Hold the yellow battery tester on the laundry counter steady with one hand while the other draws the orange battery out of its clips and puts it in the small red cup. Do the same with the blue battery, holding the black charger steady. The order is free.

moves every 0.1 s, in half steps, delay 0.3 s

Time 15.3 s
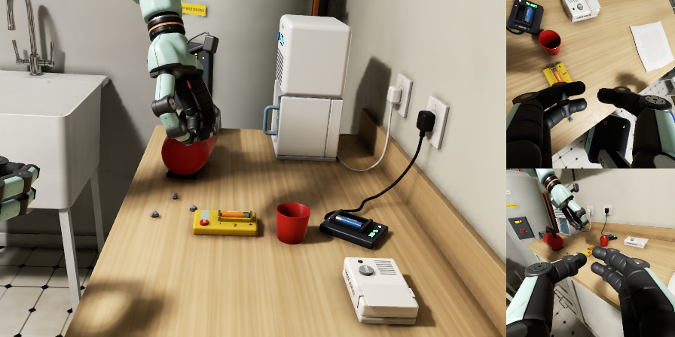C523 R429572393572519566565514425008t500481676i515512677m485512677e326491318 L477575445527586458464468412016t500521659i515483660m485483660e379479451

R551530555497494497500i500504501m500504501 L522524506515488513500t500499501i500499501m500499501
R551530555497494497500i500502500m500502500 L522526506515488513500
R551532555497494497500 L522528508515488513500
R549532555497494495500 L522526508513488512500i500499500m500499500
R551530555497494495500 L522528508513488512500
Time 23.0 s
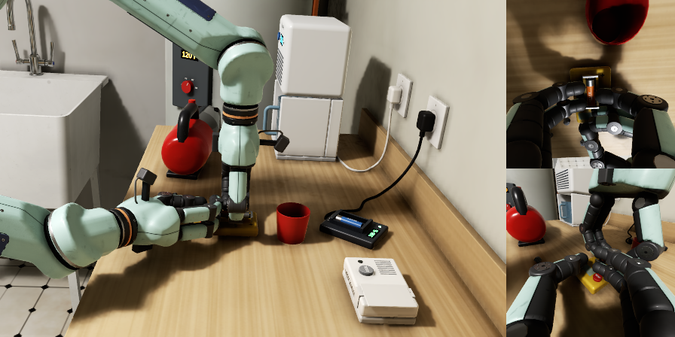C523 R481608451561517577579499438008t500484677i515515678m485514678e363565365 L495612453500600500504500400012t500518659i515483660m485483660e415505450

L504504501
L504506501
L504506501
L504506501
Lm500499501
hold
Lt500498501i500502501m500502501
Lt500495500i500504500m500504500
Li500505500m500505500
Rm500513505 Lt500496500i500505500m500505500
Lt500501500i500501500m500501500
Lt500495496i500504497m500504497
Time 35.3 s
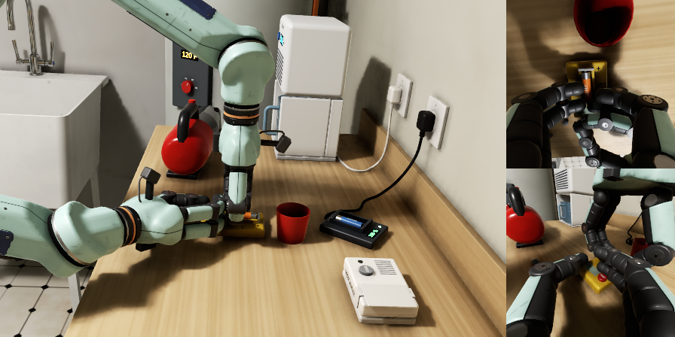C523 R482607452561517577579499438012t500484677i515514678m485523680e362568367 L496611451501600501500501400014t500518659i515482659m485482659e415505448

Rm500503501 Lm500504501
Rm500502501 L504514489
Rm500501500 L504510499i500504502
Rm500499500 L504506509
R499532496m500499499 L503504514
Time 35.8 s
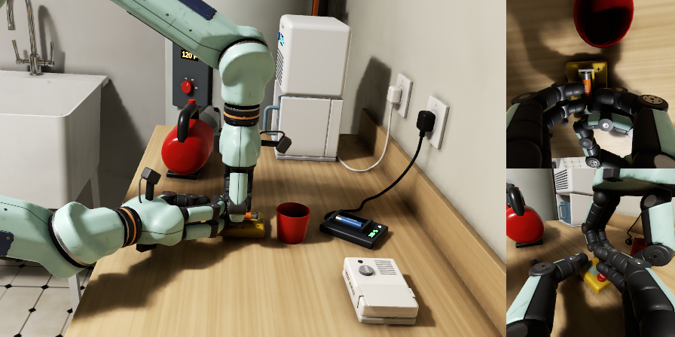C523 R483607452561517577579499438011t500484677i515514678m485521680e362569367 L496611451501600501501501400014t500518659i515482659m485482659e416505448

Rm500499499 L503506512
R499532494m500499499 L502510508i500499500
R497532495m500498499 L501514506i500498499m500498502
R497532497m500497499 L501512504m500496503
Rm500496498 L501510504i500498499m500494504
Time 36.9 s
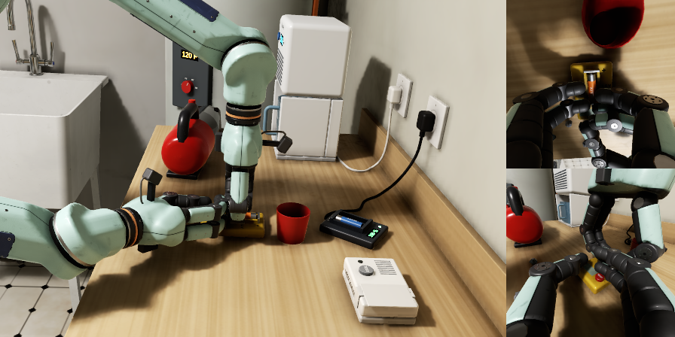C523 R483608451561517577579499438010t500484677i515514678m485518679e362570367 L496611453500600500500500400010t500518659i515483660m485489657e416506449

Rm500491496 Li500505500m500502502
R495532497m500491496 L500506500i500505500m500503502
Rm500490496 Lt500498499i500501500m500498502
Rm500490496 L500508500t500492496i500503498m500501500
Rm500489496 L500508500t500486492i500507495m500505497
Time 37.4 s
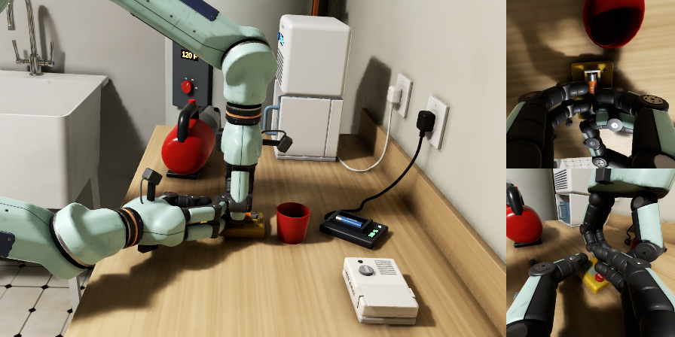C523 R483608451561517577579499438010t500484677i515514678m485518679e362569367 L496611453500600500500500400007t500519660i515489660m485490658e416506449

L500502500t500483490i500510493m500509496
Rm500488495 L500498502i500511493
L500492502t500483490i500513493m500510496
Rm500488495 L502488502t500483489
L502486502t500483489i500514493m500508497
Rm500488495 L500492502t500491495m500505499
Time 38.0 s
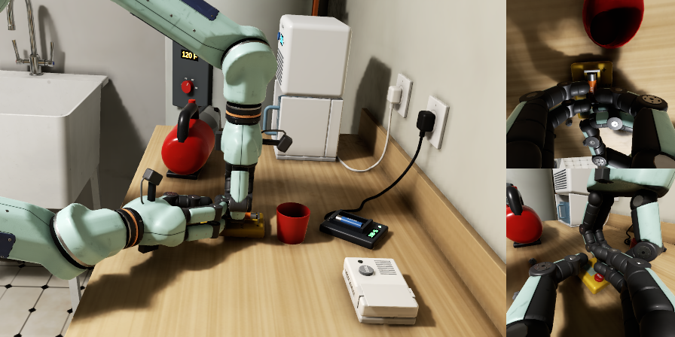C523 R484608451561517577578499438009t500484677i515514678m485516679e362569367 L496611453500600500500500400005t500518661i515490660m485491658e416505449

R493532497 L500496500t500492496i500507497
Rm500487495 Lt500491496i500507497m500506499
Lm500506498
Lt500490495m500507498
R500500500500500500500m500487494 Lt500491495i500506497m500506498
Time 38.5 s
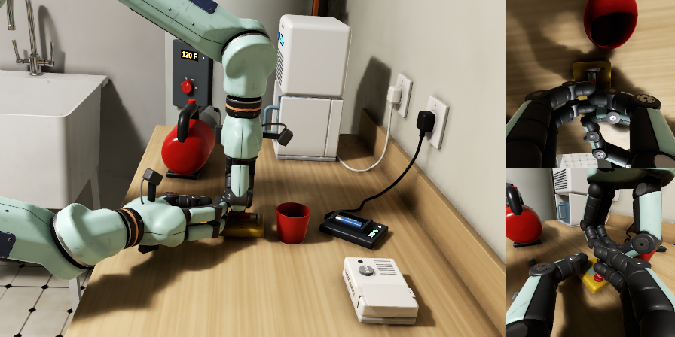C523 R484608451561517577578499438009t500484677i515514678m485516679e362569367 L496608453500600500500500400000t500508655i515498657m485498656e415504448

Lt500492495i500505497m500505498
R500502500i500501501m500489495 L500500500t500495497i500503498m500502499
Rm500494498
Rm500497499 Lt500495496
Rm500499500 Lm500503498
R500506498m500501501 L498498500t500497497i500501498m500500499
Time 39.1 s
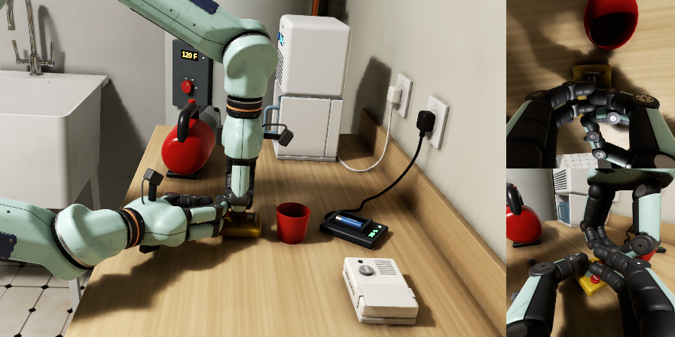C523 R484607451561516577579498438004t500484677i515514678m485507675e362570367 L497608453500600500500500400000t500507657i515497658m485497657e415504448

R498514500499500504500m500503501 L498494500t500505499i500493500m500493501
R500520500m500504502 L498488498t500512502i500486502m500486503
R500526500497500505500m500505502 L498486498t500513502i500486502m500485503
R500528498m500506503 L498486500t500509502
R498528500i500501500m500508503 L500490500i500496501
Rm500509504 Lt500500501m500499500
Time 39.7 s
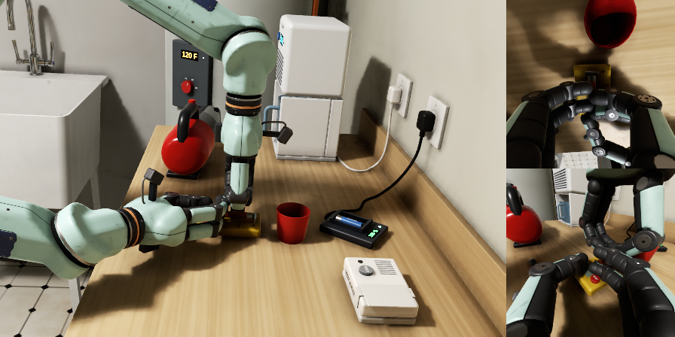C523 R484608451561517577579500438004t500484677i515514678m485507675e362571367 L496607453500600500500500400000t500511656i515491658m485491658e414504448

Rm500510505 L502500500m500501500
Rm500511505 Li500501500
Rm500513505
Rm500514506 Lt500499500m500501500
Ri500499500m500515506 Lm500501500
Rm500517506
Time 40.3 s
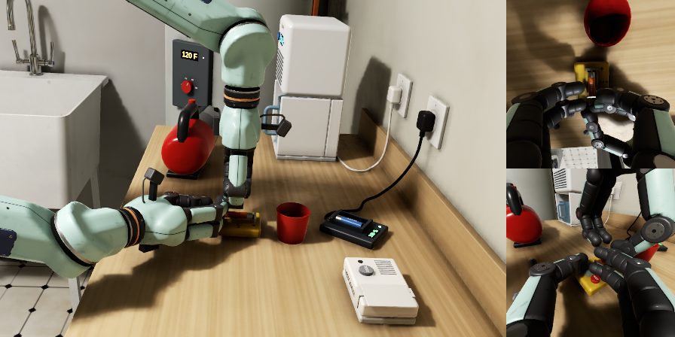C523 R484608452561518577579500438005t500484677i515515678m485508675e362571368 L495604453500600500500500400015t500519659i515482660m485482660e413502448

Rm500518506
Rm500519507 L504506499
Rm500520507 L508516500
Rm500521507 L512526499500502500500
Rm500522507 L511530502
Rm500523507 L508528507500502500500
Rm500524507 L505520513
Rm500524507 L506512517
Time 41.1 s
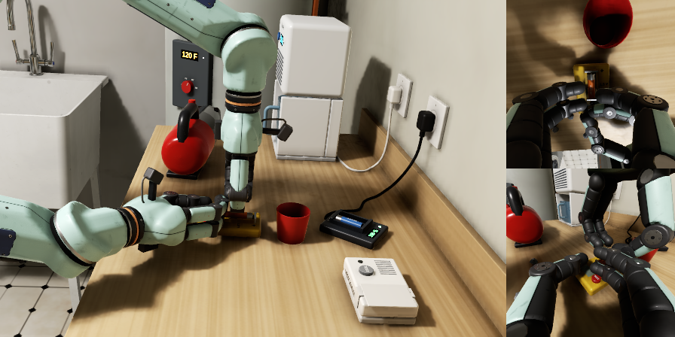C523 R483608452561518578579500438005t500484677i515514678m485510676e362571367 L496607453500600500500500400014t500519659i515483660m485483660e415504448

Rm500525507
Rm500525507 Lt500498499
Rm500526507 Lt500497499
R505528495 Lt500496499
Rm500527508 L504508509
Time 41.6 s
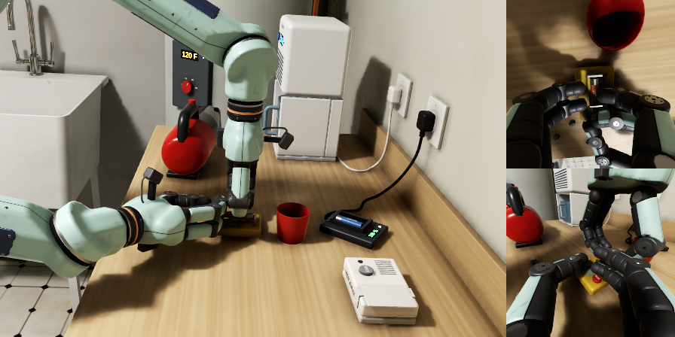C523 R483608452560518578579500439006t500484677i515514678m485511677e362571368 L497610454500600500499500400016t500521659i515483660m485483660e416506449

Rm500528508 L503512514t500495499
L503514516
R505528497497502503500m500528507 L503514516t500494498
Rm500528507
Rm500529507 Lt500493498
R507530494
L503514516t500493498
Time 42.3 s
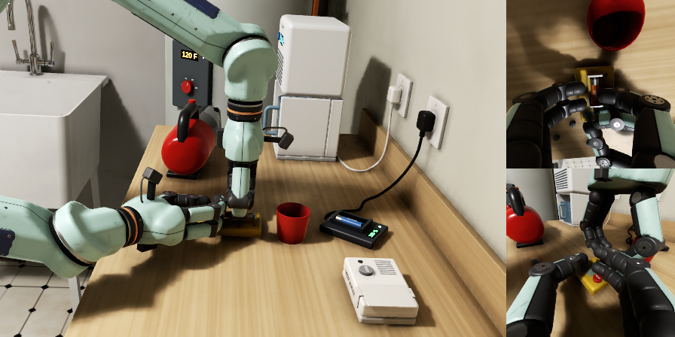C523 R483608452560518578579500439007t500484677i515514678m485513678e362570367 L497610454500600499498499400016t500521659i515483660m485483660e416506449

L504514518t500492498
Rm500530506
Lt500491498
hold
Rm500530506 Lt500490497
Rm500530506 L504516520
L503514516t500490497
Rm500530506 L503506503
L503500493t500490497
R507530496 L503502493
Rm500531507 L503504495t500496498
Rm500530506 L503512497t500505501
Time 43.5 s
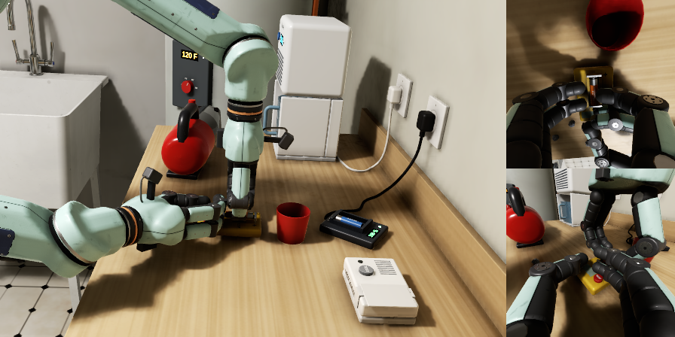C523 R483608452560518578579500439007t500484677i515514678m485514678e362570367 L497610454500600499499499400013t500518659i515483660m485483660e416506449

Rm500529506 L505514495t500507502
L505512497t500508503
Lt500508504
hold
Lt500501500
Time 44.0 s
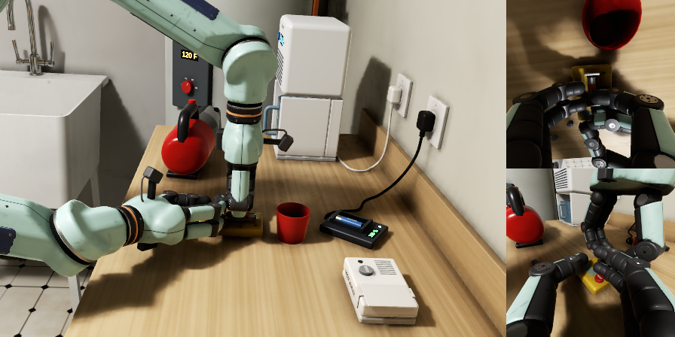C523 R483607452560518578579500438008t500484677i515514678m485516678e362570368 L497611453500600500499500400007t500512655i515483660m485483660e416506448

Rm500528507 Lt500497500i500502500m500502500
L502506502t500494500i500505500m500505500
L501506504
Lt500496500i500505500m500505500
L502506502t500500499i500501499m500501499
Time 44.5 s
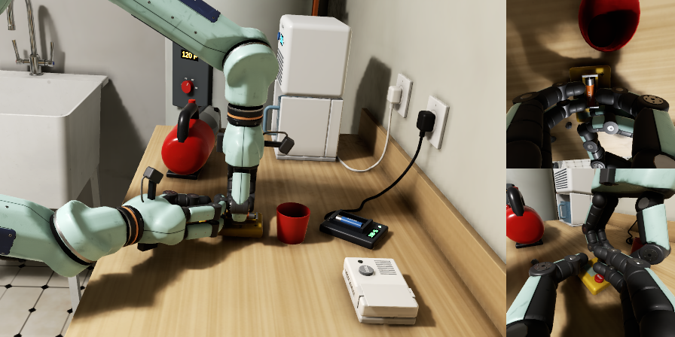C523 R483608452560518578579500439008t500484677i515514678m485515678e362570368 L497612452500600500498500400012t500518659i515484660m485484660e417506448

Lt500495496i500505497m500505497
Lt500489493i500509495m500509495
R505530495m500528506 Lt500487492i500511494m500511494
hold
Lt500486492i500512494m500512494
Rm500527506
hold
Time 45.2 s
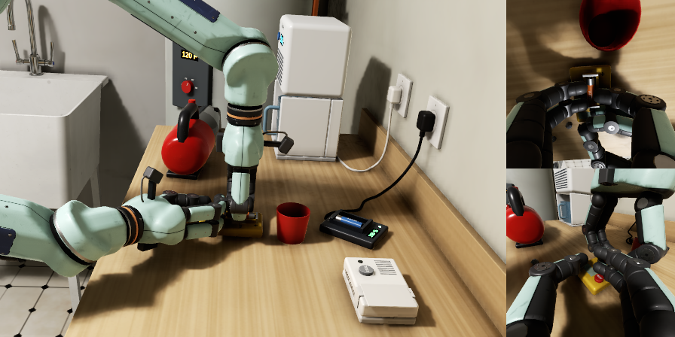C523 R483607452560518578579500439008t500484677i515514678m485515678e362570368 L497612453500600500499500400007t500515659i515486660m485486660e417506448

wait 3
L502502500
Rm500526506 L502498500
L504492501
L504488501
L504486499t500485489
L502490502t500487492i500510495m500509496
L504494501t500493497i500506498m500506498
L504494501i500506498
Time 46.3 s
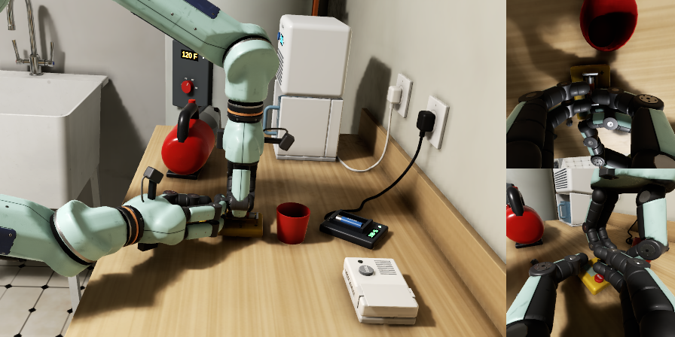C523 R483607452560518578579500438008t500484677i515514678m485515678e362570367 L497609453500600500499500400000t500507655i515493657m485494656e416506448

Rm500525506 Lt500493497i500507498m500507498
Lt500492496
Li500508497m500507497
R504504501500500500500 Lt500491495m500508496
Lt500492495
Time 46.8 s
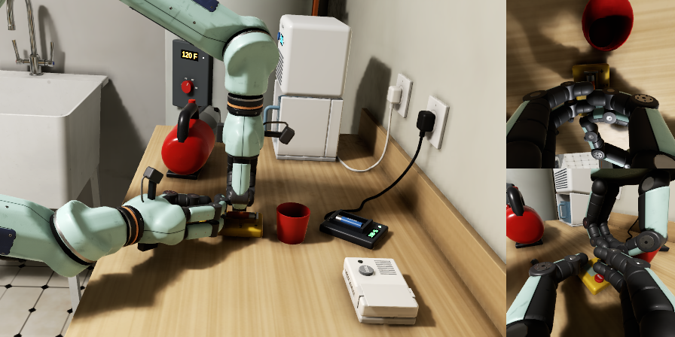C523 R483607452560518578579500439008t500484677i515514678m485515678e362570368 L497607453500600500499500400000t500505655i515495657m485495657e415505448

R504504499m500519504
Rm500509502 Lt500493496i500506497m500506497
Rm500505501
R503506495m500501500 Lt500496497i500503498m500503498
Rm500499499 L500500500t500500499i500501499m500500499
Rm500496499 Lt500503501i500498501m500498501
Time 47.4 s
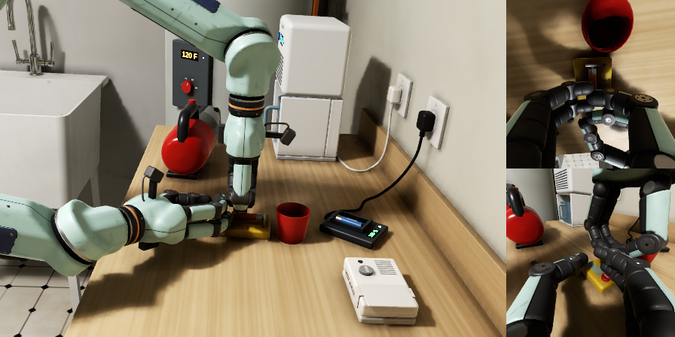C523 R483607452560518578579500439015t500484677i515514678m485530683e362570368 L498608453500600500499500400000t500505655i515496658m485496658e415505448

Rm500494498 Lt500504502i500497502m500497502
R500506498m500492498 Lt500504502i500496502m500497502
R496510499498502502500m500491497 L500498500t500507502i500493501m500494501
R494512499497502503500m500489496 L500494500t500509502i500490501m500490501
R489510498m500487495 L500492500500498500500t500509501i500490500m500490501
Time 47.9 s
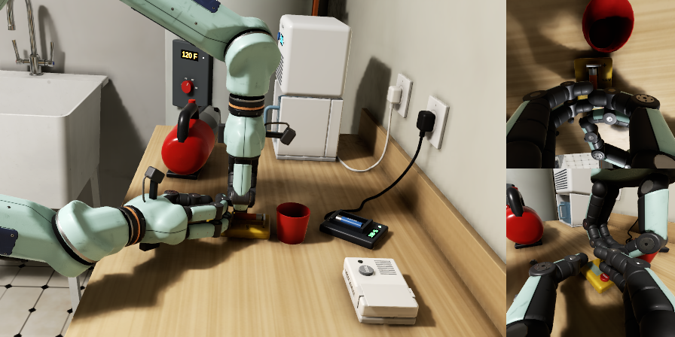C523 R484607452560517578579500439014t500484677i515514678m485527682e362571368 L498608453500600500499500400000t500508656i515494659m485494659e415505448

R487512499m500486495 L498492498
R485510499m500485495 L494490499i500497500m500497500
R484510499m500485495 L490490500500498500500
R484510499m500484495 L488492501
R485510499m500486495 L488496501t500499500i500501500m500501500
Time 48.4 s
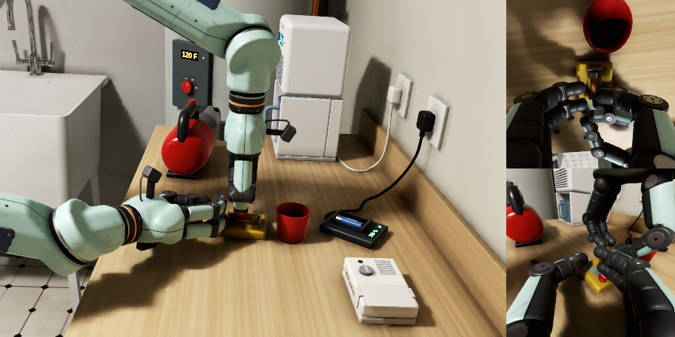C523 R483607452561518577578499438012t500484677i515514678m485523680e362566366 L498606453500600500499500400013t500519659i515483660m485483660e415504448

R484510499m500487495 L488500501
R484510501m500488495 L488500503
R484510501 L488500503
R488510501 L490498500
R492510500m500491496 L494498499
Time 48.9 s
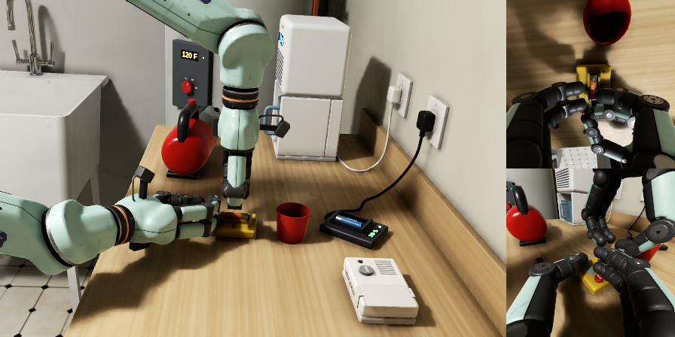C523 R480607451561518577578499438008t500484677i515514678m485515678e363561363 L495605453500600500500500400014t500519658i515482660m485483660e412501448

L496500499
R494510501m500492497
hold
L500500500
Rm500493497
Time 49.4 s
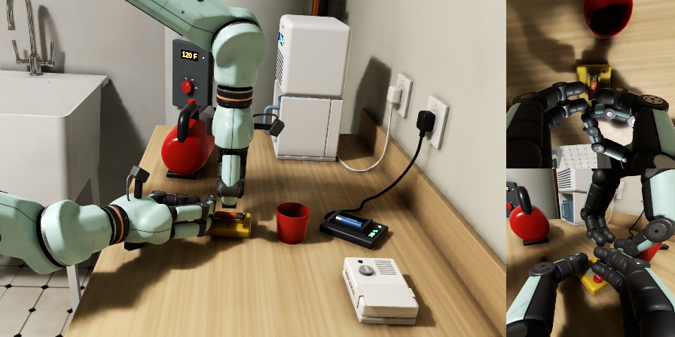C523 R478608451561519577578499438007t500484677i515514678m485513677e363559361 L492604453500600500500500400013t500518658i515483660m485483660e411500448

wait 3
Rm500494498
L498496498
hold
hold
Rm500494498
Rm500495498
hold
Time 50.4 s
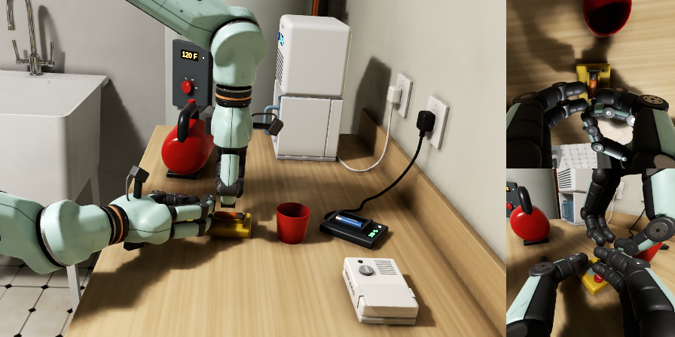C523 R478607452561519577578499438007t500484677i515514678m485513678e363559361 L492604453500600500500500400013t500518658i515483660m485483660e410499448

R496514501 L500506498500502500500
R498518500 L501516496500504500500
R498524500 L503526495500506500500
R498528500 L505532497500506500500
R496532501m500497499 L503528497
R496538501 L502522500
Rm500499500 L502514500
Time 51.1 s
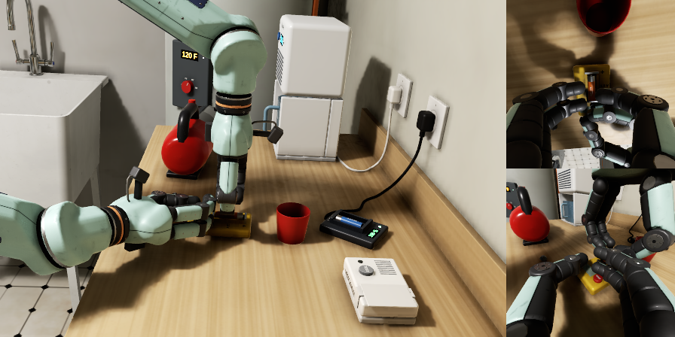C523 R478608451561518577578499438007t500484677i515514678m485512677e363560361 L492608452500600500497500400013t500518658i515483660m485483660e412501448

hold
hold
R494538501497500507500m500500501
Rm500501501
hold
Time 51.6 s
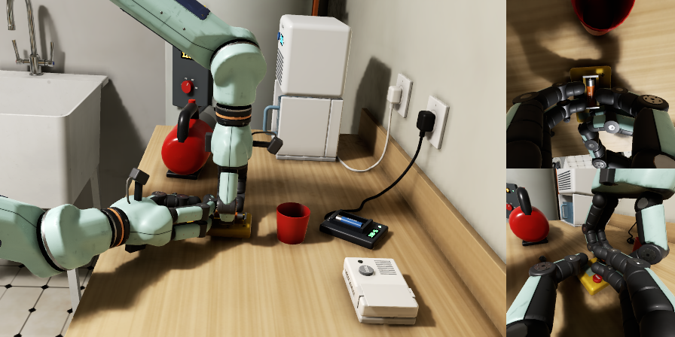C523 R479608451561517577578499438006t500484677i515514678m485512677e363561361 L492612452500600500496500400013t500518658i515483660m485483660e413502448

Rm500502502 L504504501
hold
Rm500503502 Lm500499500
R497538503
Rm500504502
Lt500498500i500502500m500502500
Rm500505502 Lt500495500i500505500m500505500
hold
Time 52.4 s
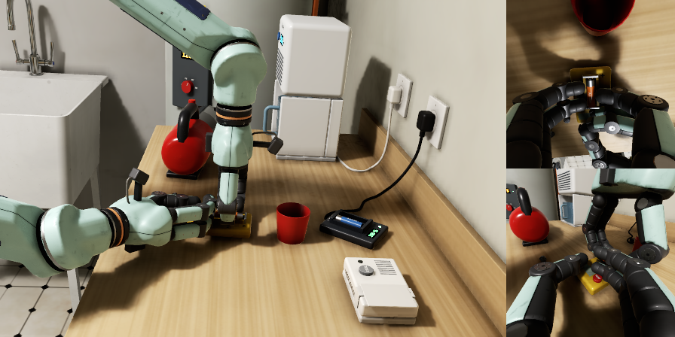C523 R478608451561517577578499438006t500484677i515514678m485512677e363561361 L493612452500600500496500400013t500518658i515483660m485483660e414503448

Rm500506502 L502504502t500496500i500505500m500505500
Lt500500499i500501499m500501499
Rm500507503 Lt500491494i500507495m500507495
Lt500484489i500514492m500513492
Rm500507503 Lt500479486i500517490m500517490
hold
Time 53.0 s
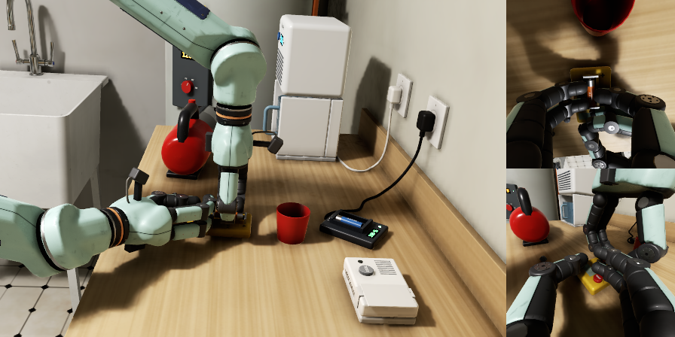C523 R478608451561517577578499438007t500484677i515514678m485513677e363561361 L493611452500600500496500400007t500516659i515486660m485486660e414503448

Rm500508504 Lt500479485i500518489m500518489
Lt500479485
hold
Rm500509504
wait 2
L502504502
Rm500510504 L502502502
L502498502
hold
Rm500511504
L504498501
Rm500512504
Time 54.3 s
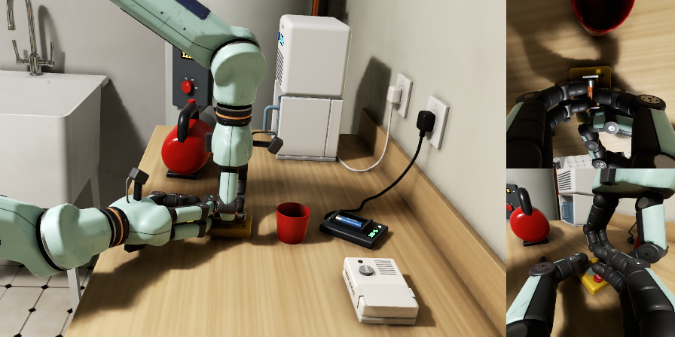C523 R478608451561517577578499438007t500484677i515514678m485513677e363560361 L493611452500600500496500400006t500515659i515486660m485486660e413503448

hold
L502498502
L502496502
Rm500512505
Rm500513505 L502494500
